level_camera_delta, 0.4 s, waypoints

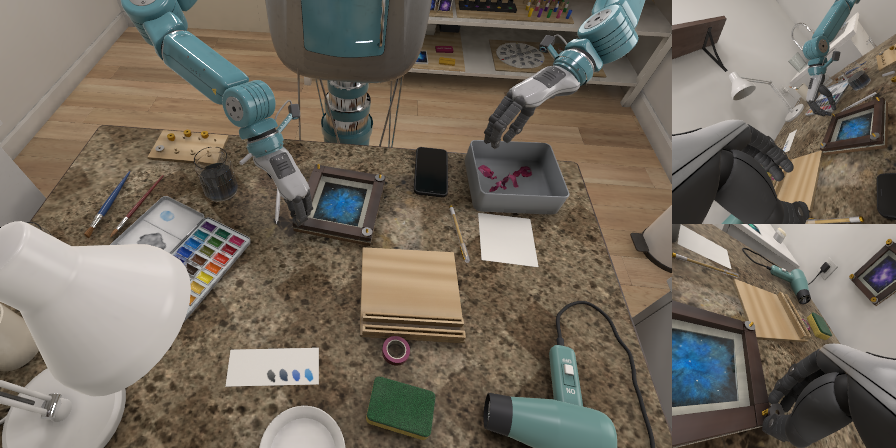R -80 615 496, 0 100 0, 54 0 -84, 13, tips 15 31 125, 24 58 125, 6 60 125. L 300 486 566, -29 94 -18, 78 34 52, 36, tips 14 -21 124, 21 -72 126, 4 -72 125. Base. Camera 672, 0 80 60, 100 0 0

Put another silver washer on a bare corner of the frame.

R504505502500499500487t500506498i499497500m500497499 L500500500500500500501t500500500m500500500 B500500500
